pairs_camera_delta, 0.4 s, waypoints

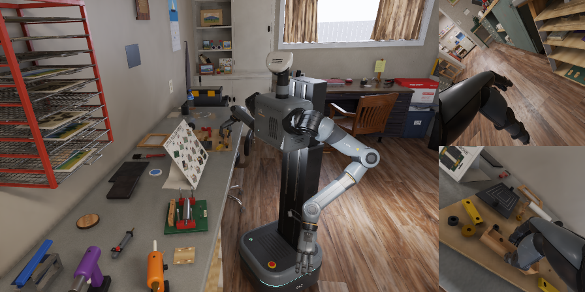R 49 -74 2069, 2 91 41, -100 1 4, 14, tips 17 32 123, 25 62 125, 6 62 125, -14 62 120. L 351 488 1168, 4 91 41, 33 -40 85, 96, tips 17 13 122, 29 -106 123, 6 -107 125, -18 -107 121. Base. Camera 1568, -4 -91 -41

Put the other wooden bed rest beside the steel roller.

R: position x=-1 y=-26 z=-12 rotation rx=+0.1 ry=+0.0 rz=+0.0 grip=-14 thumb thumb_x=+4 thumb_y=+30 thumb_z=-13 index index_x=-1 index_y=-17 index_z=-7 middle middle_x=+0 middle_y=-11 middle_z=-5 ring ring_x=+0 ring_y=-3 ring_z=-1 | L: position x=+0 y=+0 z=+0 | base forward=+0 left=+0 turn_left=+0.0
